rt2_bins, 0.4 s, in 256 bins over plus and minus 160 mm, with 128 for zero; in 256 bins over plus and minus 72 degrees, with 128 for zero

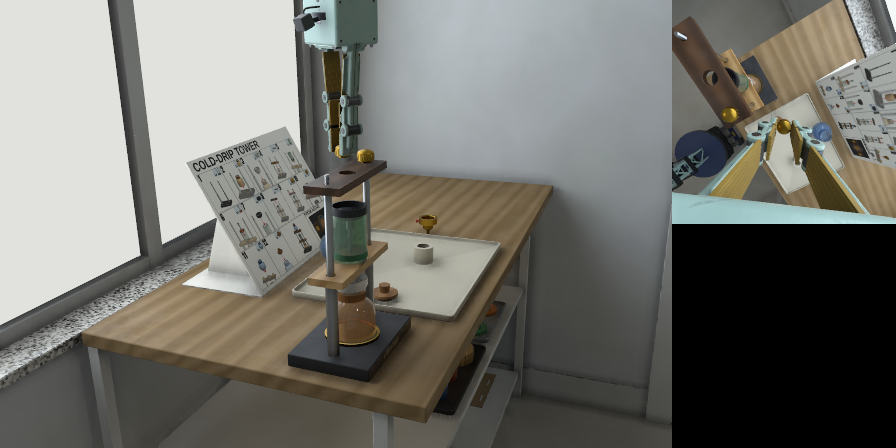R 964 86 321, 1 -1 -100, 80 -60 1, 27. Camera 482 1164 546, 40 -86 -31, -91 -41 -3

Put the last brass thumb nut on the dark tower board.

0 117 191 157 127 129 157 254
